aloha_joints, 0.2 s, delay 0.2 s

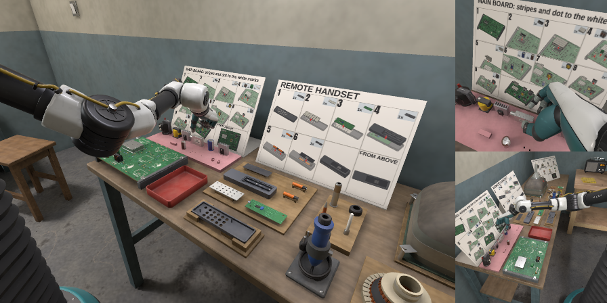R joints 14 54 75 59 -46 33, 522 -576 95, 29 38 -88, 79 -61 0, 16, tips 15 25 124, 15 69 126, 6 44 74, -10 40 66, -21 39 60. Torso joints 299. Base. Camera -355 -707 465, 88 2 -48, 2 -100 0
[0.250, 0.935, 1.313, 1.029, -0.802, 0.570, 0.17, 0.015, 0.025, 0.124, 0.015, 0.069, 0.126, 0.006, 0.044, 0.074, -0.010, 0.040, 0.066, -0.021, 0.039, 0.060, 0.299, 0.000, 0.000, 0.000]

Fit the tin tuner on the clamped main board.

[0.321, 0.898, 1.200, 1.042, -0.808, 0.454, 0.16, 0.015, 0.025, 0.124, 0.014, 0.069, 0.126, 0.006, 0.044, 0.074, -0.010, 0.040, 0.065, -0.022, 0.039, 0.059, 0.299, 0.000, 0.000, 0.000]
